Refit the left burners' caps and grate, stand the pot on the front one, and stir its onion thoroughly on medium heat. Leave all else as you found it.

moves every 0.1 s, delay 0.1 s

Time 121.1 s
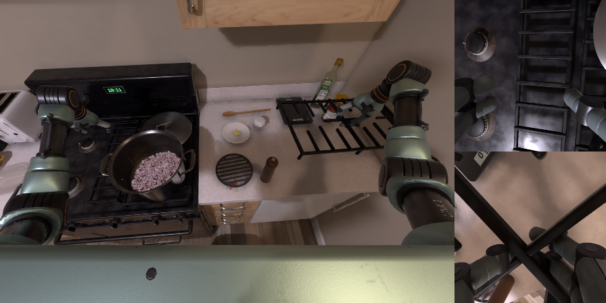C558 R615633368479597514580525446005t500483643i512507646m488503644e600591285 L363638364476593528597523507066t500542642i512460642m488459643e389603269 E500557

hold
hold
hold
hold
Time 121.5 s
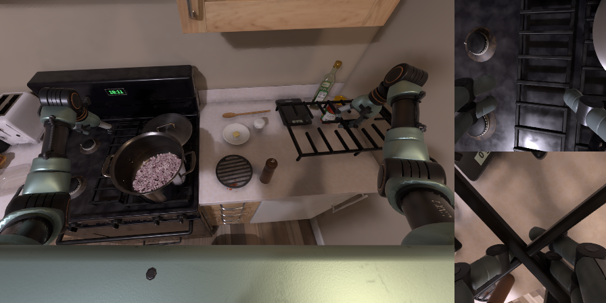C558 R615634368479597514580525446005t500483643i512507646m488503644e599591285 L363639364476593528597523507066t500542642i512460642m488459643e389602269 E500557

R496484493 L500495496501499499500
R493482488500500497500 L504492495502498499500
R488480481501500497500 L512489491503495499500
R483479473501500497500 L518487486504493499500
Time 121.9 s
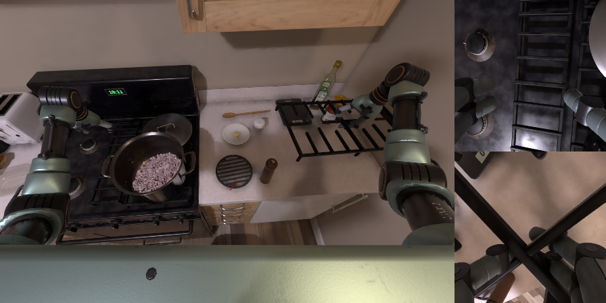C558 R614633366480597514580524445005t500483643i512507646m488503644e600592283 L365637363476593529597522509066t500542642i512460642m488459643e389602268 E500557

R477477465501500497500 L522486483504492499500
R474474459501500496500 L521486482504492499500
R472471456501500496500 L515490485503494499500
R473469458501500496500 L508494490502496499500
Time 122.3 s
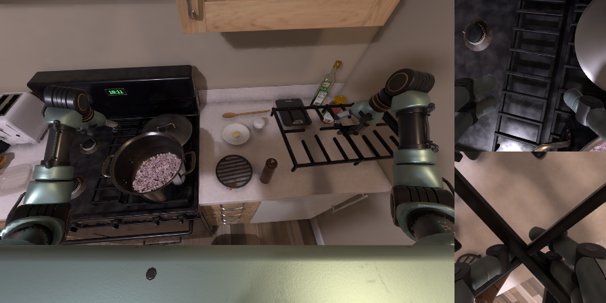C558 R605628353483597515581523446005t500483643i512507646m488503644e605598271 L375632358473591531596520521066t500542642i512460642m488459643e389605264 E500557

R478468466501500497500 L502497494
R485467476501500497500 L499499497
R492471488501500497500
R498477495501500497500
